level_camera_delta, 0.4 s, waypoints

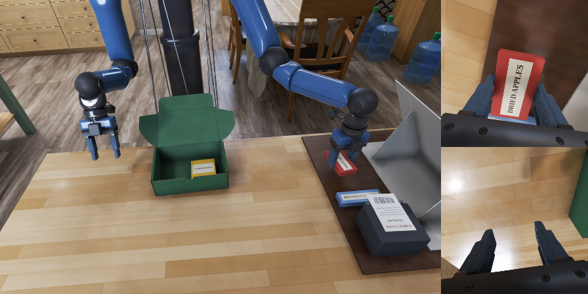R -397 588 625, 4 93 -38, 99 0 10, 60. L 363 636 610, 0 100 -1, 98 0 19, 57. Base. Camera 705, -3 67 74, 100 4 0

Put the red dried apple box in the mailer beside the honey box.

R500500501 L497428517501500500495 B500500500
